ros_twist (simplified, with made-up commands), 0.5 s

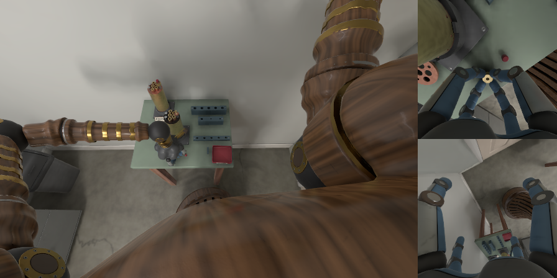R 108 -751 427, 0 0 -100, 0 100 0, 195, tips 0 -110 179, 109 0 179, 0 109 179, -109 0 179. L 423 45 20, 0 0 -100, -36 -93 0, 20, tips 0 20 179, 19 0 179, -1 -19 179, -20 0 178. Base. Camera 92 -26 829, 40 -16 -90, -37 -93 0

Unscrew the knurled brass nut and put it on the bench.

right_twist: {linear: {x: 0.001, y: 0.000, z: 0.000}, angular: {x: 0.00, y: 0.00, z: 0.00}}
right_gripper: {position: 0.195}
right_thumb: {thumb_x: 0.000, thumb_y: 0.000, thumb_z: 0.000}
right_index: {index_x: 0.000, index_y: 0.000, index_z: 0.000}
right_middle: {middle_x: 0.000, middle_y: 0.000, middle_z: 0.000}
right_ring: {ring_x: 0.000, ring_y: 0.000, ring_z: 0.000}
left_twist: {linear: {x: 0.000, y: -0.001, z: 0.003}, angular: {x: 0.00, y: 0.00, z: 0.02}}
left_gripper: {position: 0.026}
left_thumb: {thumb_x: 0.002, thumb_y: 0.023, thumb_z: 0.008}
left_index: {index_x: 0.033, index_y: 0.001, index_z: 0.014}
left_middle: {middle_x: -0.001, middle_y: -0.032, middle_z: 0.014}
left_ring: {ring_x: -0.026, ring_y: 0.001, ring_z: 0.010}
cmd_vel: {linear: {x: 0.000, y: 0.000}, angular: {z: 0.000}}
